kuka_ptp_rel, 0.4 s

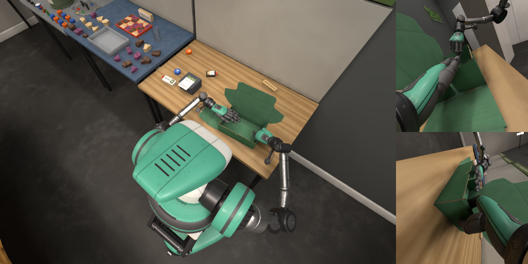R joints 36 42 -28 107 73 -61 -69, 543 -129 45, 51 9 -85, -1 100 9, 11, tips 15 44 122, 23 71 124, 7 70 124, -10 44 56, -22 42 51. L joints 42 27 -23 73 100 -82 -70, 524 108 10, -10 -50 -86, -14 86 -49, 27, tips 50 -106 74, 27 -143 97, 4 -153 102, -18 -144 98, -40 -123 84. Torso joints 207. Base. Camera -95 -187 1124, 37 31 -88, 59 -80 -4

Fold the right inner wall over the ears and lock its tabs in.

R: PTP_REL {A1 0.44, A2 -0.05, A3 -0.28, A4 -0.22, A5 0.00, A6 -0.56, A7 -0.03}
R: GRIP(0.5)
R: SET_thumb({thumb_x -1.0, thumb_y -6.5, thumb_z 3.0})
R: SET_index({index_x 0.2, index_y 3.1, index_z 0.2})
R: SET_middle({middle_x -0.4, middle_y 2.6, middle_z 0.6})
L: PTP_REL {A1 -0.03, A2 0.01, A3 -0.01, A4 0.09, A5 -0.02, A6 0.03, A7 0.05}
L: GRIP(28.2)
L: SET_little({little_x 0.0, little_y -1.2, little_z -0.9})
